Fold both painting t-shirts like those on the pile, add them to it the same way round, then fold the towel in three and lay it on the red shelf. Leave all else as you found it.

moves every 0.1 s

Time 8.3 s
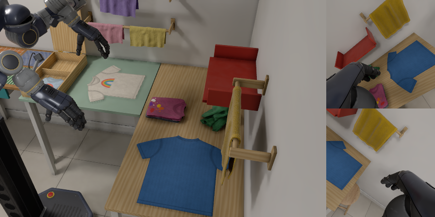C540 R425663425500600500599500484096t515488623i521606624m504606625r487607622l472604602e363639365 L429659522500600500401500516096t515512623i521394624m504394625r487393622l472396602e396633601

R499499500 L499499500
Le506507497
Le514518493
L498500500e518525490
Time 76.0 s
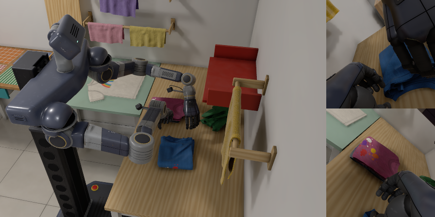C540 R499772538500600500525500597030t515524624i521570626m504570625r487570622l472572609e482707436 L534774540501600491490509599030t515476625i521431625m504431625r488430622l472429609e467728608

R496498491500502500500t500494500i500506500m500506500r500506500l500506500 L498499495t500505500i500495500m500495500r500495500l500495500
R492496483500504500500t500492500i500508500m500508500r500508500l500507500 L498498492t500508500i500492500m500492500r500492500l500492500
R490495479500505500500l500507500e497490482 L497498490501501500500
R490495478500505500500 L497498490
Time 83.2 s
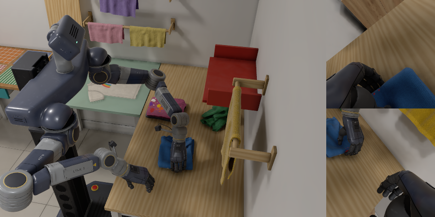C540 R478758433500600500598500519046t515517624i521577626m504578625r487578622l472580609e396686376 L516792487501599513509487599037t515480625i521428626m504428625r488427622l472427609e491728576

L499501505502500500500t500495500i500506500m500505500r500505500l501505500
L499501505503500500500t500494500i500507500m500505500r500505500l500505500
L500502504503500499500t500494500i500507500m500505500r500505500l500505500
L500502504503500499500t500494500i500507500m500505500r500505500l500505500
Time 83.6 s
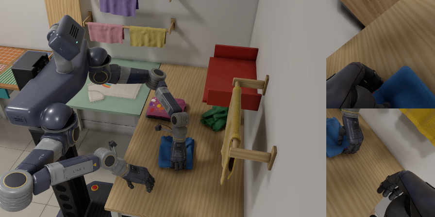C540 R478758433500600500598500519046t515517624i521577626m504578625r487578622l472580609e396686376 L516792488502599516509484598025t515474625i521436626m504434625r488433622l472434609e491727576

L499502504504500500500t500494500i500507500m500505500r500505500l500505500
L499502504505500500500t500494500i500507500m500505500r500505500l500505500
L499502504505500500500t500493499i500507499m500505500r500505500l500505500
L499502504505500499500t500492499i500508499m500506500r500505500l500505500
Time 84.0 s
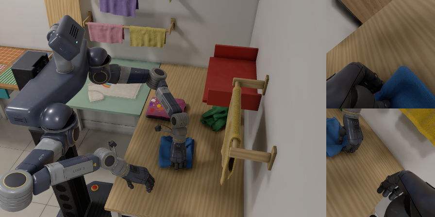C540 R478758433500600500598500519046t515517624i521577626m504578625r487578622l472580609e396686376 L516792489502597522509478597013t514469625i521443626m504440626r488439622l472440609e492725574

L500501505505500499500t501492499i500508499m500506500r500505500l500505500
L500501504505500500500m500506499r500505500l500505500
L499502504504500500500t500498499i500507498m500506499r500505500l500505500
L499502504503500500500m500506499r500506500l500505500
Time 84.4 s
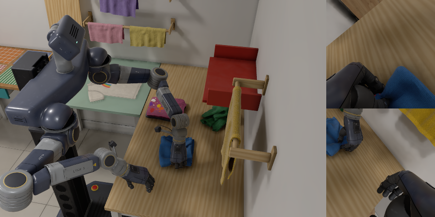C540 R478758433500600500598500519046t515517624i521577626m504578625r487578622l472580609e396686376 L516792491503596529508471595006t515468625i521449626m504446626r488445622l472446609e494723572

L499501504502500500500i500503499m500506500r500506500l500505500
Lm500506500r500506500
L499502503t501489497i499504498m500502498
Lt502475492i498512495m501505496r500503499
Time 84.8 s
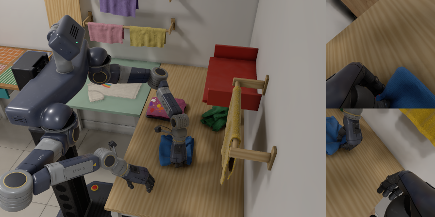C540 R478758433500600500598500519046t515517624i521577626m504578625r487578622l472580609e396686376 L516792492503595530508469595005t515470625i522450625m503450626r488452622l472451609e494723572

Lt504464485i498518492m501508495
Lt504463483i498519491m501509495
L500502501
Lt505464483i499520490m501510495
